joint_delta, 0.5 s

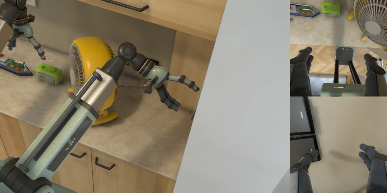R joints 15 114 96 -64 -89 -117, 491 -519 487, -6 -92 -40, 1 40 -92, 106, tips 0 -62 146, 12 61 147, -12 61 147. L joints 0 115 145 0 -115 90, 562 169 371, 0 0 -100, 0 -100 0, 126, tips 0 75 145, 12 -74 147, -12 -74 147. Torso joints 715. Camera -324 -633 1353, 65 20 -74, 37 -93 7

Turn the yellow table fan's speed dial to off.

R347462450411424503474t500513500i500485500m500485500
